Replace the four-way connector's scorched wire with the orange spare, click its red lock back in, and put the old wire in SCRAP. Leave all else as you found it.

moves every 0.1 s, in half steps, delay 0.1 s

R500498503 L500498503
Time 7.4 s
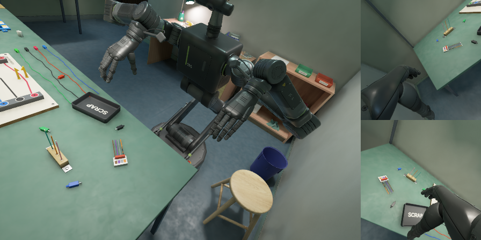C541 R466590405500600500432500426096t515488623i521606624m504606625r487607622l472604602e439562487 L560591362500600500568500573096t515512623i521394624m504394625r487393622l472396602e643585380

B502505500
B505517500
B510530500
B512536500
L507502492 B511532500
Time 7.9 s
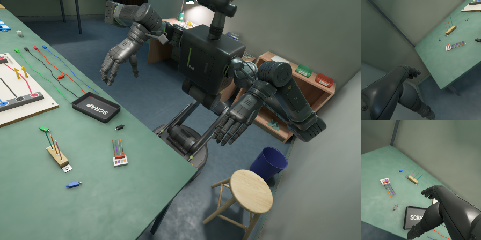C541 R472590396500600500432500426096t515488623i521606624m504606625r487607622l472604602e445562477 L565591353500600500568500573096t515512623i521394624m504394625r487393622l472396602e649585370

B506520500
hold
hold
hold
hold
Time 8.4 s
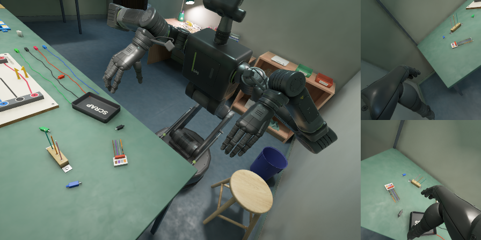C541 R473590392500600500432500426096t515488623i521606624m504606625r487607622l472604602e447562474 L567591349500600499568501573096t515512623i521394624m504394625r487393622l472396602e650585365

hold
hold
hold
hold
hold
